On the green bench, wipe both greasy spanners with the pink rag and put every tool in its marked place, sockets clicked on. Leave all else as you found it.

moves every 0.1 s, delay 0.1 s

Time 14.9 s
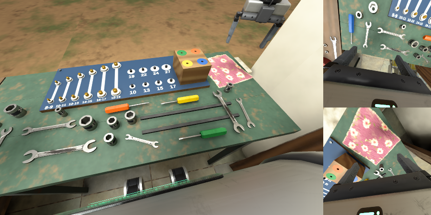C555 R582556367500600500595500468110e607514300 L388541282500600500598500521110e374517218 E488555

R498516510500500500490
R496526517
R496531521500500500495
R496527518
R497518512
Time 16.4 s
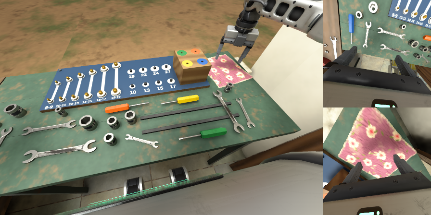C555 R580584377500600500595500468090e599524308 L388541282500600500598500521110e374517218 E488555

R500523501
R500513501
R500505500
hold
hold
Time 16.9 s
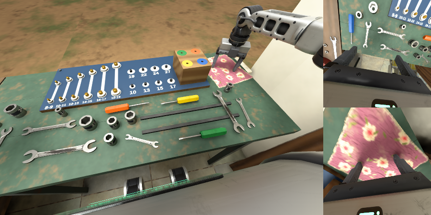C555 R580592377500600500595500468090e598527308 L388541282500600500598500521110e374517218 E488555

R500501500500501500490
R500501500500501500490
R500501500500500500490
R500501500500500500490
R500501500500500500490
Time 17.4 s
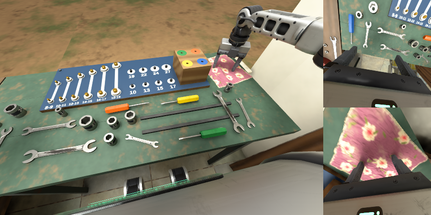C555 R580592377500600500595500468070e598527308 L388541282500600500598500521110e374517218 E488555

R500501500500500500490
R500501500500500500490
R500501500500500500490
R500501500500500500490
R500501500500500500490
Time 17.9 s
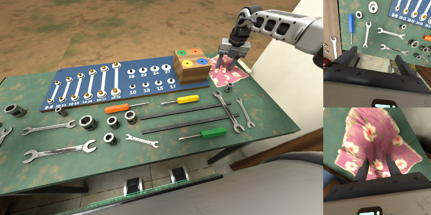C555 R580592377500600500595500467049e598527308 L388541282500600500598500521110e374517218 E488555

R500501500500500500490
R501501500500500500490
R501501500500500500490
R500501500500500500490
R500501500500500500490
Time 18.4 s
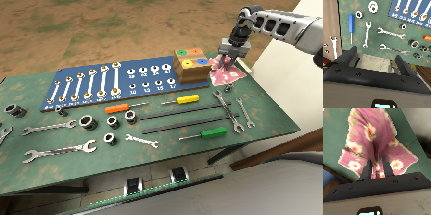C555 R580592377500600500595500467020e598527308 L388541282500600500598500521110e374517218 E488555

R500501500500500500490
R500501500500500500490
R500501500500500500495
hold
hold
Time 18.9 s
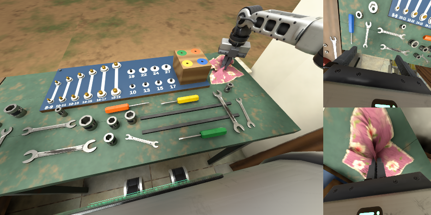C555 R580592377500600500595500467003e598527308 L388541282500600500598500521110e374517218 E488555

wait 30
R500499500
R500490500
R500478500
R500463500
R500453500
R499448498499499500500
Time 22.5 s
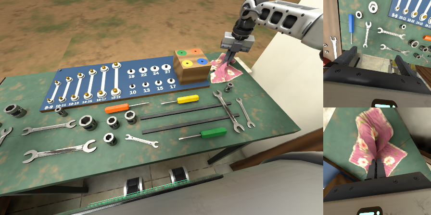C555 R580581377500600500595500467003e599522307 L388541282500600500598500521110e374517218 E488555

R498451492498497500500
R492461477496493501500
R486473460493489501500
R483487449491486500500e520495483
R482496445490485500500e519497483
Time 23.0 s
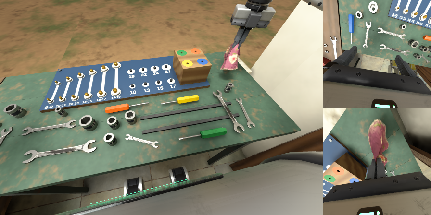C555 R576560365500600493598499480003e605515302 L388541282500600500598500521110e374517218 E488555

R481500443489485501500
R481501443489484501500
R481501443489484501500
R481501445490485501500
R485501455492488501500
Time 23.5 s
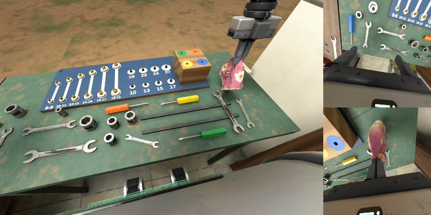C555 R566560335504597476600498509003e613517295 L388542282500600500598500521110e374518218 E488555

R490501469494491501500
R494501484
R498500494498499500500
R499500499
hold
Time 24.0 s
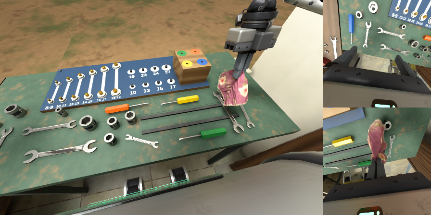C555 R563560324506595470598500519003e614517294 L388542282500600500598500521110e374518218 E488555

hold
hold
hold
hold
hold
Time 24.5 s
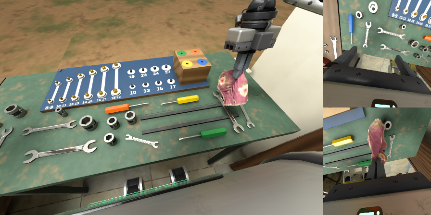C555 R562560324506595470598500519003e613517294 L388542282500600500598500521110e374518218 E488555

hold
hold
hold
hold
hold
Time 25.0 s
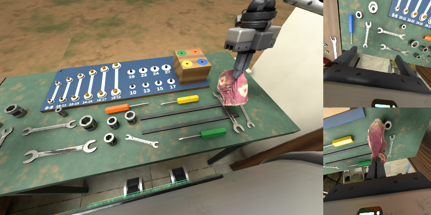C555 R562560324506595470598500519003e613517294 L388542282500600500598500521110e374518218 E488555

R500508500
R500518500
R500529500
R500536500e501508499
R500540500e501507499
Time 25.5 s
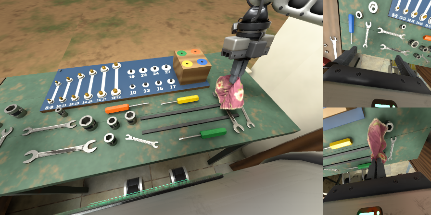C555 R562569324506595470598500519003e614520294 L388542282500600500598500521110e374518218 E488555

R500539500
R500534500
R500527500
R500519500
R500511499
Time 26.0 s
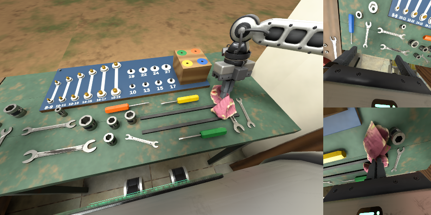C555 R562586324506595470598500519003e614524295 L388541282500600500598500521110e374517218 E488555

R502505491
R504502481
R506502472
R507503466
R508503463
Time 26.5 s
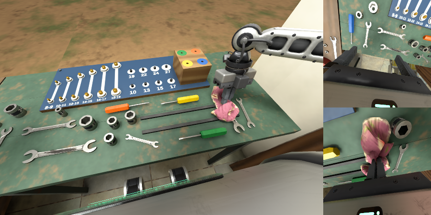C555 R564588316506595471598500519003e619524288 L388541282500600500598500521110e374517218 E488555

R508503464
R507503468
R505503475
R501503493
R498503512
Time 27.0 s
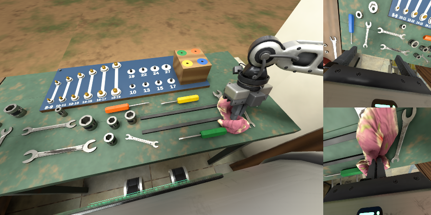C555 R567588301506595471598500519003e624524279 L388541282500600500598500521110e374518219 E488555

R495502527
R494503534
R493503535e486497524
R493503535
R494503531
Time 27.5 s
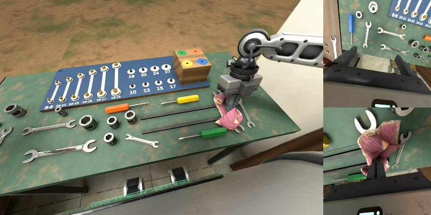C555 R564588316506595470598500519003e617524291 L388541282500600500598500521110e374517219 E488555

R496503523
R499503505
R503502487
R506502473
R507503466
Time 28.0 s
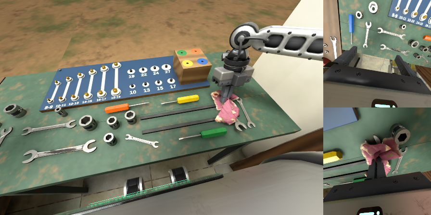C555 R564588319506595470598500519003e617524290 L388541282500600500598500521110e374517218 E488555

R507503464
R507503464
R507503468
R505503475
R502503493
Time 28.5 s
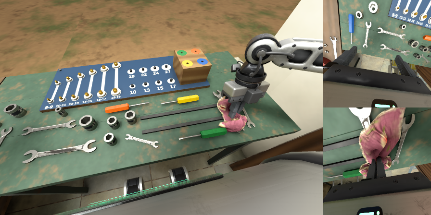C555 R567588302506595471598500519003e624524279 L388541282500600500598500521110e374517219 E488555

R498503512
R495502527499500500500
R494503534
R493503535
R493503535e485497523
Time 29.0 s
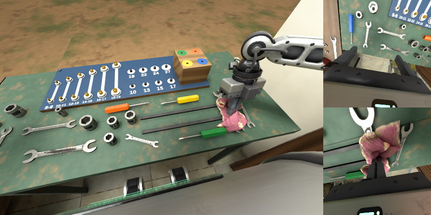C555 R565588312506595469598500519003e618525288 L388541282500600500598500521110e374517219 E488555

R494503531e485498520
R495503525e488501515
R497503514e494500508
Re497501503
hold
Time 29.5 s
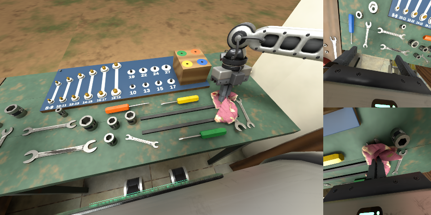C555 R562588324506595469598500519003e613525295 L388542282500600500598500521110e374517218 E488555

hold
R501491501
R501479501
R500464500
R499454499
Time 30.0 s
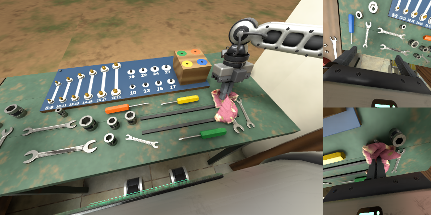C555 R563583324506595470598500519003e614523294 L388542282500600500598500521110e374518218 E488555

R494451498501499501500
R486454496502497501500e496485504
R470468493505494502500e489485511
R455483489508492504500e485488515
R447494487509491505500
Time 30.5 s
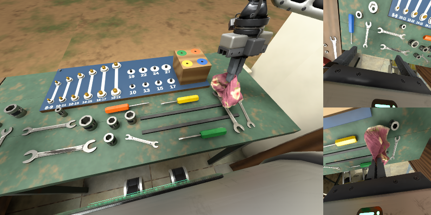C555 R553561322505597476597501525003e610515298 L388541282500600500598500521110e374517218 E488555

R446498487509490506500
R445501487509490506500
R445501486510490506500
R445500486510490506500e464491522
R445500486510490506500
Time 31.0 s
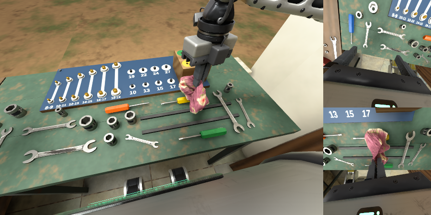C555 R524560314498600494590504543003e594512310 L388541282500600500598500521110e374518218 E488555

R445500487510490505500
R444500487509490506500
R444500487509490506500
R445500486510490506500
R445499486510491506500e449492506
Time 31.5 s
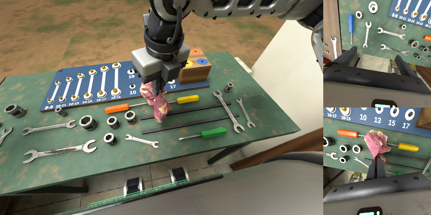C555 R494560307488599511580503560003e568509319 L388541282500600500598500521110e374517218 E488555

R447499487509491506500e452492502
R458499490508492504500e461493499
R471500493506495503500
R485500497
R495500499500499501500
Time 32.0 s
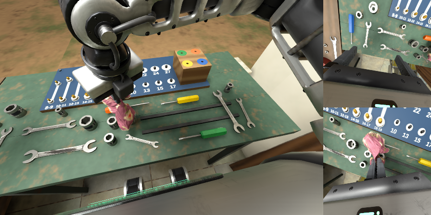C555 R472559302479595522571500570003e549506319 L388541282500600500598500521110e374518218 E488555

hold
hold
hold
hold
hold
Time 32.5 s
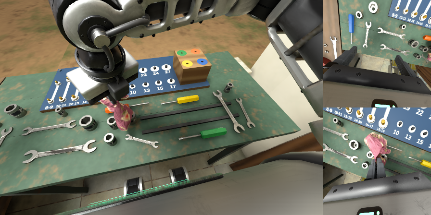C555 R471559301478595522571500570003e549506319 L388541282500600500598500521110e374518218 E488555

hold
hold
hold
hold
hold
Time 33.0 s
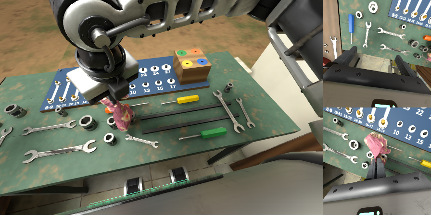C555 R471559302478595522571500570003e549506319 L388541282500600500598500521110e374518218 E488555

B500500501
B500500509
B500500524
L499500499 B500500540
B500500553
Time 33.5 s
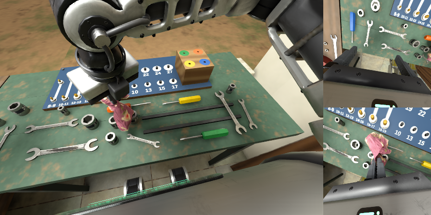C555 R471559302478595522571500570003e548506320 L388541282500600500598500521110e374518216 E488555

B500500563
R499500500 L500500499 B500500569
B500500571
B500500568
B500500561
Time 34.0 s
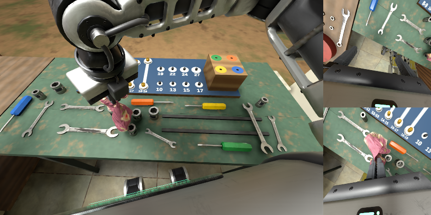C555 R471559302478595522571500570003e547506320 L388541281500600500598500521110e374518215 E488555

B500500550
B500500537
R501500500 B500500522
L501500501
L501500502
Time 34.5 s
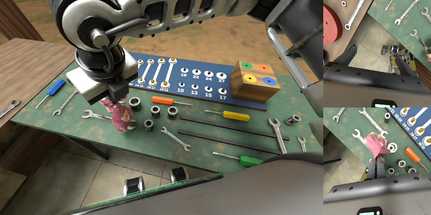C555 R471559302478595522571500570003e549506319 L388541281500600500598500521110e374518218 E488555

hold
hold
hold
hold
hold
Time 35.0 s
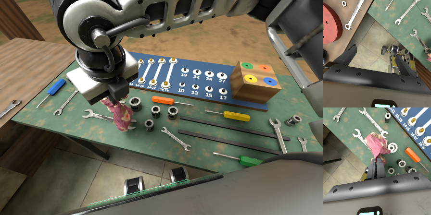C555 R471559302478595522571500570003e549506319 L388541282500600500598500521110e374518218 E488555

hold
hold
hold
hold
hold
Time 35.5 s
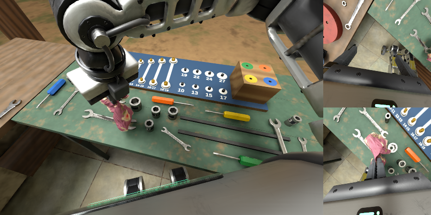C555 R471559302478595522571500570003e549506319 L388541282500600500598500521110e374518218 E488555

hold
hold
hold
hold
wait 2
R500509499
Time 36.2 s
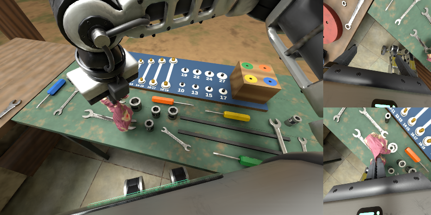C555 R471559302478595522571500570003e549506319 L388541282500600500598500521110e374518218 E488555

R499519499
R499530498500499500500
R499538498
R499542498
R499541498
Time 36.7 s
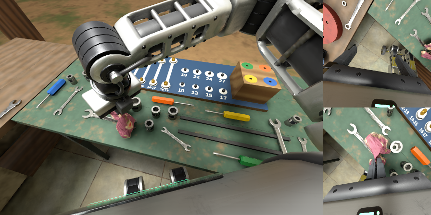C555 R471576301478595521570500571003e547515320 L388541282500600500598500521110e374518218 E488555

R500536499
R500530500
R500521501
R499512501
R491505502
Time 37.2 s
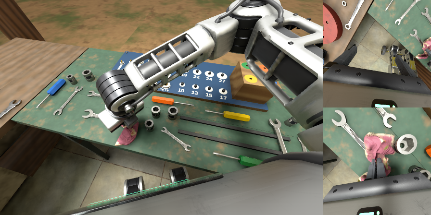C555 R471589301478595522571500571003e546522320 L388541282500600500598500521110e374518218 E488555

R481504505
R472504507
R467504508
R465503509
R465503509
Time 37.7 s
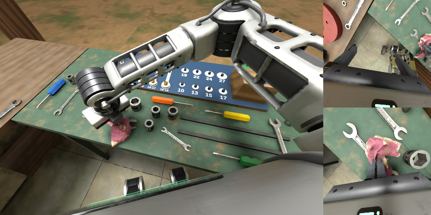C555 R457590304478595522571500571003e535523318 L388541282500600500598500521110e374518218 E488555

R465503509
R465503509
R469503508
R477503506
R495503501
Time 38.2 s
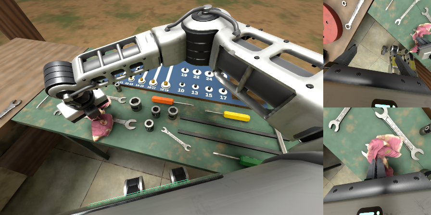C555 R441590309478595522571500571003e522525313 L388541282500600500598500521110e374518218 E488555

R513503496
R526503493
R533503492
R536503491
R537503491500500499500
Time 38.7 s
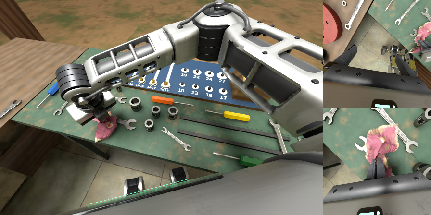C555 R453590305477595522570501571003e532523317 L388541282500600500598500521110e374518218 E488555

R537503491
R536503491
R532503492
R524503494
R506504499
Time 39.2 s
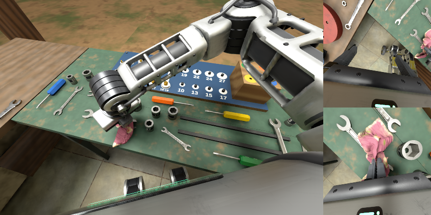C555 R469589301477595522570500571003e544522320 L388541282500600500598500521110e374518218 E488555

R489504503
R476504507
R468503508
R465503509
R464503509
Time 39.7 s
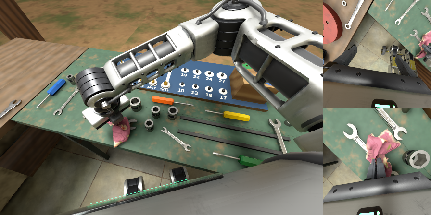C555 R457590304478595522570500571003e534523318 L388541282500600500598500521110e374518218 E488555

R465503509
R466503509
R469503508
R477503506
R495503501
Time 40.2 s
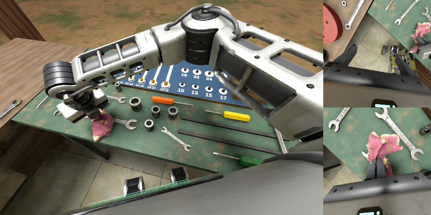C555 R441590309479595522570499571003e522525312 L388541282500600500598500521110e374518219 E488555

R513503496
R526503493
R533503492
R536503491
R537503491
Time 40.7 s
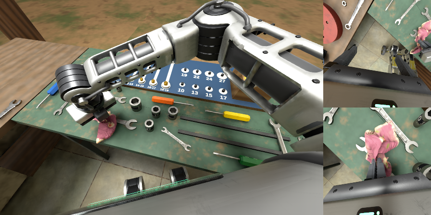C555 R453590305477595522570500571003e532523317 L388541282500600500598500521110e374518218 E488555

R537503491
R536503491
R531503492
R526503494
R516503496
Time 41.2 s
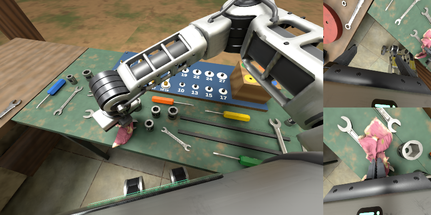C555 R469590301477595522570500571003e545521320 L388541282500600500598500521110e374518218 E488555

hold
hold
hold
R502493499
R502482499
R501466501
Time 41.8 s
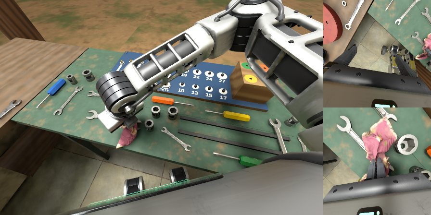C555 R471587300478595522570500571003e546519320 L388541282500600500598500521110e374518218 E488555

R500456501
R503452500
R508453501499502500500
R523462504498506500500
R538475507497510500500
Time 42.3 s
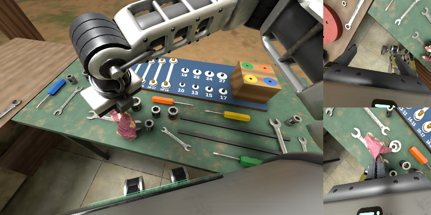C555 R473564301478595522572501570003e553507319 L388541282500600500598500521110e374518218 E488555

R549488509496513500500
R553496510495514500500
R554500510495514500500
R554501510496514500500
R554501510496514500500
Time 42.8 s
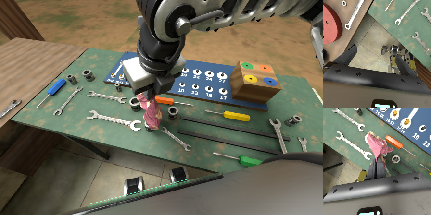C555 R500560306482597519586506550003e582508315 L388541282500600500598500521110e374518218 E488555

R554501510496514500500
R554501510495514500500
R554501510496514500500
R554500510496514500500
R554500510496514499500
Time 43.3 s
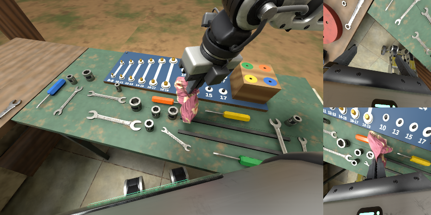C555 R529560311486598516596510526003e611515297 L388541282500600500598500521110e374518218 E488555

R554501510496514499500
R554501510496515499500
R554500510497515499500
R554500510497514499500
R554500510497514499500
